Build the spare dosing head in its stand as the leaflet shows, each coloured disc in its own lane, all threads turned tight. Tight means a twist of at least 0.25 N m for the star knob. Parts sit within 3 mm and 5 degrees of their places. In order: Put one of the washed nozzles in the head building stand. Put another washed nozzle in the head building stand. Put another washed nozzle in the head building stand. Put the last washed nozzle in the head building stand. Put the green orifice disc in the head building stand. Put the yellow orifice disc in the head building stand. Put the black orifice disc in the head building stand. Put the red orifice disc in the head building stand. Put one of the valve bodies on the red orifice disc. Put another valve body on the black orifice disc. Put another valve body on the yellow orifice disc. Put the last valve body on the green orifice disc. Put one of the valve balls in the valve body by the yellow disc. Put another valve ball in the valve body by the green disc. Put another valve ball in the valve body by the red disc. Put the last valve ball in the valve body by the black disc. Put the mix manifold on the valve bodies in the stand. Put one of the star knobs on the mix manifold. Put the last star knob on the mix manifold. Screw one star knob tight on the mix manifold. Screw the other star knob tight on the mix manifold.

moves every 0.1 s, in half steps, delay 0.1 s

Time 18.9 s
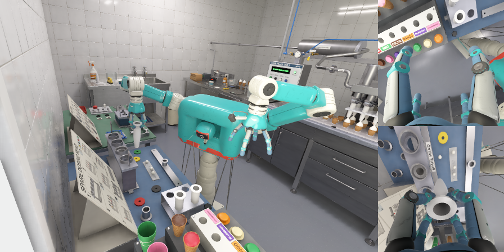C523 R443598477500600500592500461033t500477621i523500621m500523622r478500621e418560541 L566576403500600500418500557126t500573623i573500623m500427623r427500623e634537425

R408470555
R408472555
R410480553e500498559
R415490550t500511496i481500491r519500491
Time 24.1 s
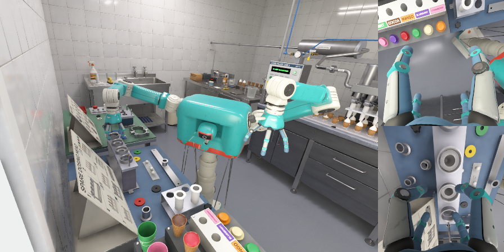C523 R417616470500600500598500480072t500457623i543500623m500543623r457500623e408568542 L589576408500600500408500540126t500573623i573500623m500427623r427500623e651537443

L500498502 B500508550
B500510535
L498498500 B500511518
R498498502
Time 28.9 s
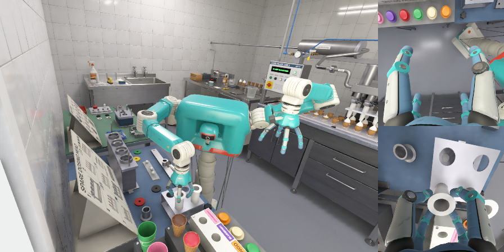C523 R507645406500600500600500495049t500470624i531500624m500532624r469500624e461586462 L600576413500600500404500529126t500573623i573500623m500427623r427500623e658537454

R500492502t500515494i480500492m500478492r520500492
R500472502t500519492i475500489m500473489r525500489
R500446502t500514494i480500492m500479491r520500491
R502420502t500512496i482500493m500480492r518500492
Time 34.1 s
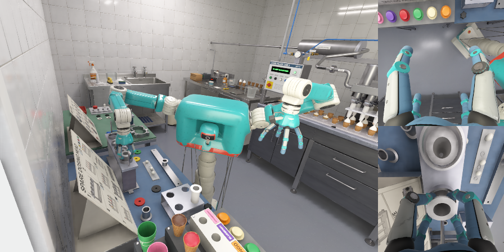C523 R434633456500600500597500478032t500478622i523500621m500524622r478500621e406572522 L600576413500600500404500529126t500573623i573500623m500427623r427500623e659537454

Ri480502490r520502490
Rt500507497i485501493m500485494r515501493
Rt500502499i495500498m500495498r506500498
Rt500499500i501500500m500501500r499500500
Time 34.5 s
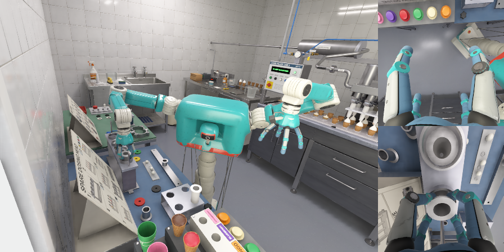C523 R434633456500600500598500478033t500478622i523500621m500524622r477500621e406572522 L600576413500600500404500529126t500573623i573500623m500427623r427500623e659537454

R498494502t500498500i502500500m500502500r498500500
R498490502t500497500i503500500m500503500r497500500
R500474502t500496500i504500500m500503500r496500500
R502450502t500485500i514500501m500513500r486500501
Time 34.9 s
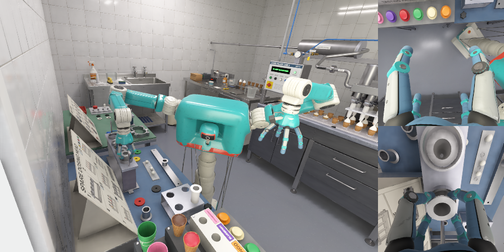C523 R434632456500600500597500478039t500475622i526500621m500528622r475500621e406572522 L600576413500600500404500529126t500573623i573500623m500427623r427500623e659537454

R510424498t500483501i516500502m500516501r484500502
R519408495i516500502m500513501r483500502
R540412485i508500501r491500501
R561426477i503500500m500502500r497500500
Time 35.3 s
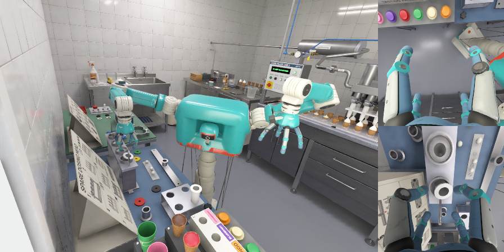C523 R439614454500600500597500478070t500458623i543500623m500542623r457500623e408567519 L600576413500600500404500529126t500573623i573500623m500427623r427500623e659537454

R580452469e527480434
R593478463e533484425
R597500460
R597516460
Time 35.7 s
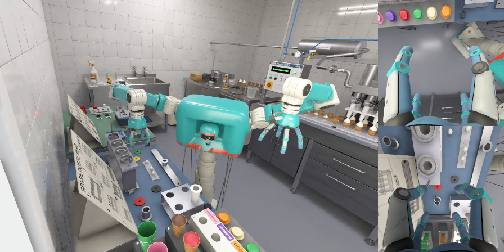C523 R455608447500600500597501478071t500458623i543500623m500542623r457500623e413564508 L600576413500600500404500529126t500573623i573500623m500427623r427500623e658537454

R597524462
R597526462
R597526460e558506427
R597526460
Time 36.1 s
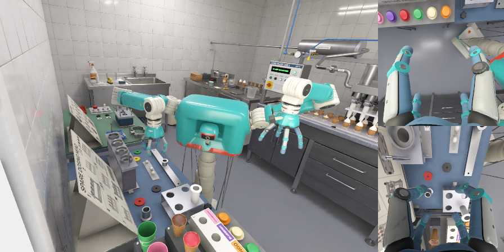C523 R476613438499600500597501478071t500458623i543500623m500542623r457500623e423565490 L600576413500600500404500529126t500573623i573500623m500427623r427500623e658537454

R595526463
R595528463
R595526463
R595526463
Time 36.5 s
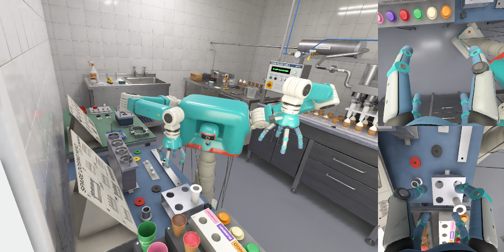C523 R499621428499600500597501478071t500458623i543500623m500542623r457500623e442569472 L600576413500600500404500529126t500573623i573500623m500427623r427500623e658537454

R595528463e587514454
R593530463e589512462
R582530467
R568532474
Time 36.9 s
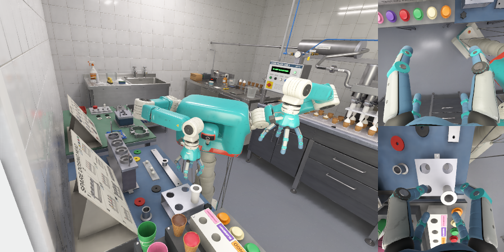C523 R519628420499600500597501478071t500458623i543500623m500542623r457500623e461572463 L600576413500600500404500529126t500573623i573500623m500427623r427500623e658538454

R542534484500500498500
R517532495
R504520499
R500510502
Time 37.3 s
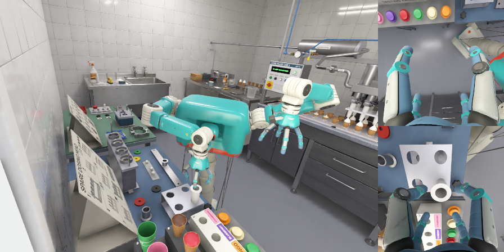C523 R525634417500600500597500478071t500458623i543500623m500542623r457500623e467576461 L600576413500600500404500530126t500573623i573500623m500427623r427500623e658538454

hold
R500500502
hold
hold
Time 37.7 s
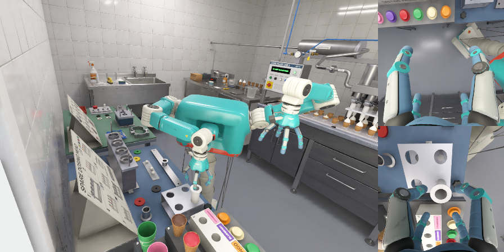C523 R525635417500600500597500478071t500458623i543500623m500542623r457500623e467577461 L600576413500600500404500530126t500573623i573500623m500427623r427500623e658538454

hold
R498518502t500505500i495500500m500495500r505500500
R498538502
R498542502i495500500m500495500r505500500
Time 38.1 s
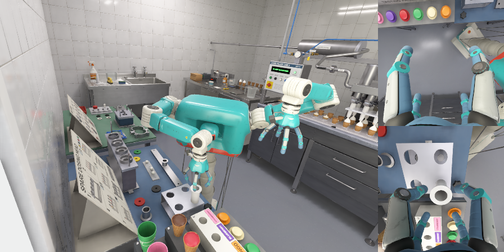C523 R524640417500600500597500478065t500461623i540500623m500540623r460500623e467580461 L600576413500600500404500529126t500573623i573500623m500427623r427500623e658538454

R500534500t500505500i495500500m500495500r505500500
R500520500t500504500i495500500m500495500r505500500
R500506502t500504500i495500500m500495500r505500500
Rt500504500i495500500m500495500r505500500
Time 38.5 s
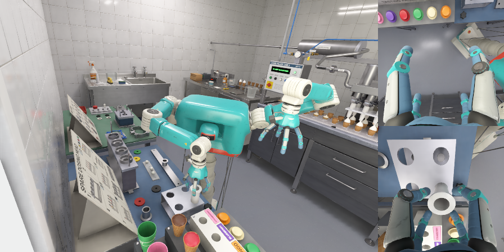C523 R524645417500600500597500478056t500466623i535500623m500535623r465500623e467583461 L600576413500600500404500529126t500573623i573500623m500427623r427500623e658538454

Rt500504500i495500500m500495500r505500500
Rt500504500i495500500m500495500r505500500
Rt500504500i495500500m500495500r505500500
Rt500501500i499500500m500498500r501500500
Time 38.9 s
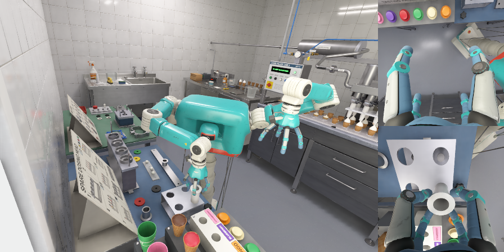C523 R524645417500600500597500478049t500469623i531500623m500531623r469500623e467583461 L600576413500600500404500529126t500573623i573500623m500427623r427500623e658538454

Rt500506498i490500497m500489497r510500497
R500494502t500513495i480500492m500480492r519500492
R500476502t500518493i474500489m500474488r525500489
R500454502e498472502
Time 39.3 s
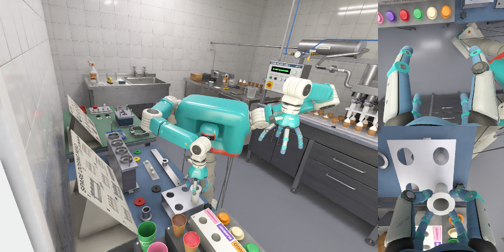C523 R524643417500600500597500478045t500470623i530500623m500529623r471500622e467582461 L600576413500600500404500529126t500573623i573500623m500427623r427500623e658538454

R500432502t500516494i476500490m500476489e501458504
R500414502m500478490e501450506
R500408502t500512496i482500492m500481492r519500492
R502414502
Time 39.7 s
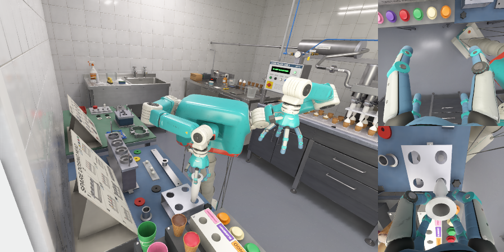C523 R524627417500600500597500478032t500477621i522500621m500523621r477500620e467572462 L600576413500600500404500530126t500573623i573500623m500427623r427500623e658537454

R500432502t500511496
R500450502
R500472502
hold
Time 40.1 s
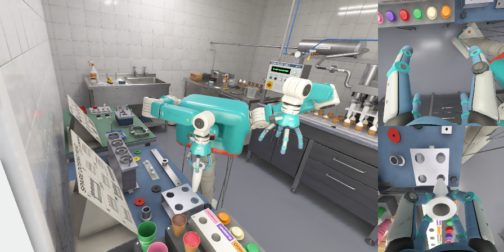C523 R524616417500600500597500478032t500477621i522500621m500523621r477500621e468567462 L600576413500600500404500530126t500573623i573500623m500427623r427500623e659537454

hold
hold
hold
B500500497
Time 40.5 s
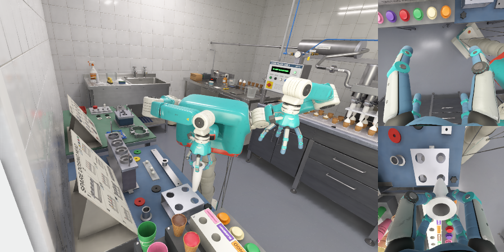C523 R524616417500600500597500478032t500477621i522500621m500523621r477500621e468567462 L600576413500600500404500529126t500573623i573500623m500427623r427500623e659537454

B500500488
B500500474
R499496504 L498496502 B500499460
B500498449
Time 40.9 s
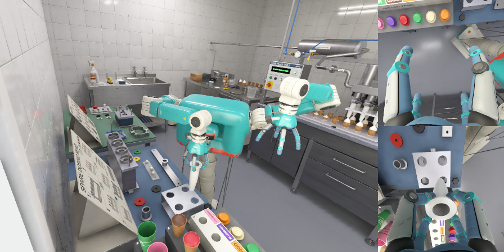C523 R518616419500600500596500471032t500477621i522500621m500523621r477500621e464567468 L593576410500600500407500536126t500573623i573500623m500427623r427500623e654537447

R498498500 B500497440
L498500498 B500495432
R498498500 B500493428
B500490427
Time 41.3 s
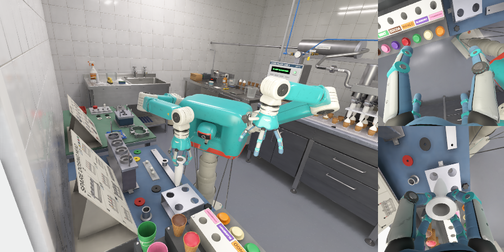C523 R501616426500600500589500455032t500477621i522500621m500523621r477500621e458567480 L574576404500600500414500551126t500573623i573500623m500427623r427500623e642537432

B500488429
B499485434
B498483442
R502496502m500482492r520500491 B498480449
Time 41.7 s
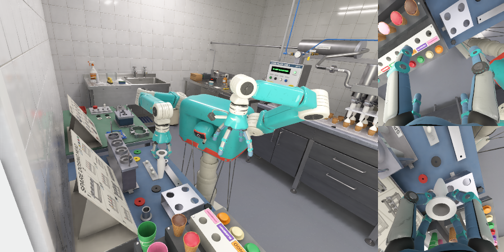C523 R481616437500600500577500437032t500477621i522500621m500523621r477500621e451567500 L547576399500600500427500569126t500573623i573500623m500427623r427500623e620537412

B498478457
B497476468
L502498502 B496474481
B496473489
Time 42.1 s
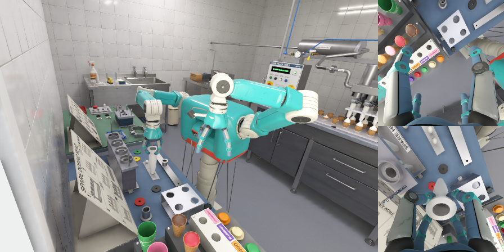C523 R471616444500600500570500428032t500477621i523500621m500523622r478500621e448567512 L532576399500600500436500577126t500573623i573500623m500427623r427500623e604537403

R507494503 L507494505
hold
hold
hold
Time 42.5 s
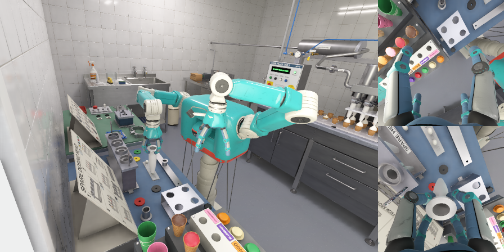C523 R471616445500600500569500428032t500477621i523500621m500523622r478500621e448567513 L532576399500600500436500577126t500573623i573500623m500427623r427500623e603537402

hold
R497474507 B500500500
R490452514500498500500
R472440527500492500500
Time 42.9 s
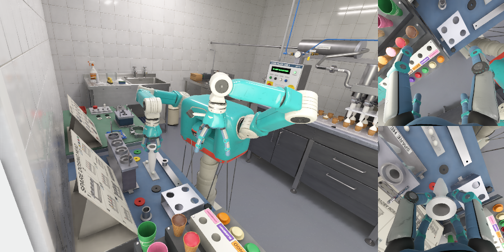C523 R469611445500600500570500428032t500477621i523500621m500523622r478500621e447565514 L531576399500600500436500577126t500573623i573500623m500427623r427500623e603537401

R454438549500488500500i481500491r520500490
R441444565500486500500 L503494506
R433460567500486500500e455482569
R427472568500484500500
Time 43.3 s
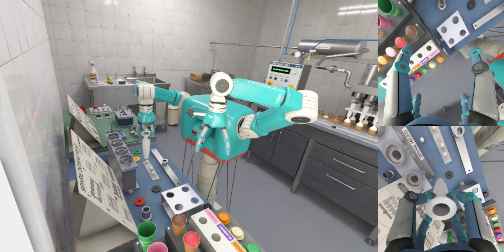C523 R459601456500600500575500434032t500477621i523500621m500523622r478500621e442561523 L532576400500600500436500577126t500573623i573500623m500427623r427500623e603537402

R427474572500484502500
R426478576500484502500
R428480574500484500500
R426484572500482500500 L502498502
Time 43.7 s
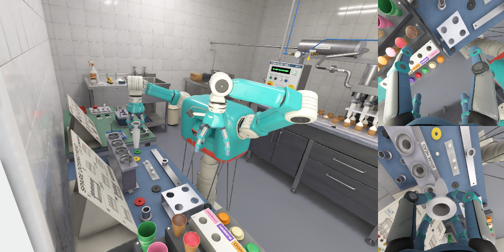C523 R443597472500600500583500444032t500477621i523500621m500523622r478500621e433560540 L532576400500600500436500577126t500573623i573500623m500427623r427500623e603537402

R425484570500482500500e480496573
R426482572500484500500e489482575
R428480574500484502500e493486572 L504496501
R428482574500482502500e493496564
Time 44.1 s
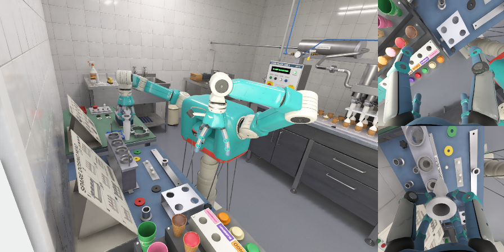C523 R427594488500600500589500455032t500477621i523500621m500523622r478500621e429559556 L532576400500600500436500577126t500573623i573500623m500427623r427500623e603537402

R426484574502484500500e496500560
R424486573500484500500
R426488572500482502500m500482493r521500489
R427494572500482502500
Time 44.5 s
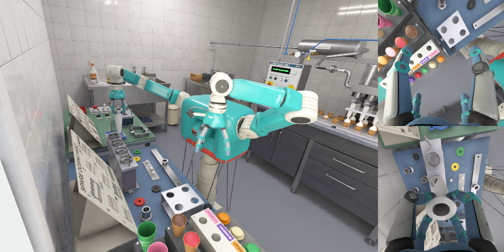C523 R410591504500600500594500467032t500477621i523500621m500523622r478500621e428559569 L532576399500600500436500577126t500573623i573500623m500427623r427500623e603537402

R433504567500484500500
R450524550500490500500
R469538532500494502500
R488542514
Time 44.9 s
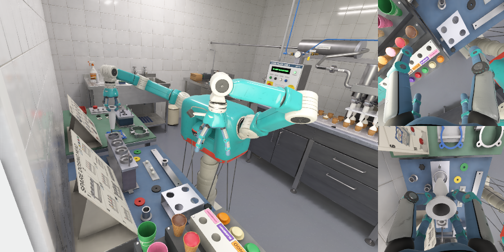C523 R397595516500600500597500476032t500477621i523500621m500523622r478500621e427562578 L532576400500600500436500577126t500573623i573500623m500427623r427500623e603537402

R499538504
R502526500
R502510500e500498502
R502502500
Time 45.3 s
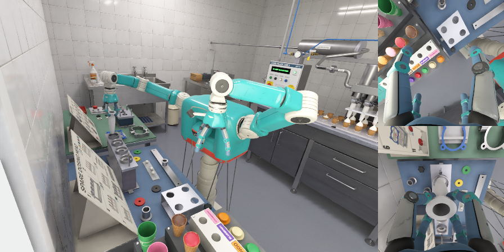C523 R396602517500600500597500477032t500477621i523500621m500523622r478500621e427565581 L532576400500600500436500577126t500573623i573500623m500427623r427500623e603537402

hold
hold
hold
R513512492
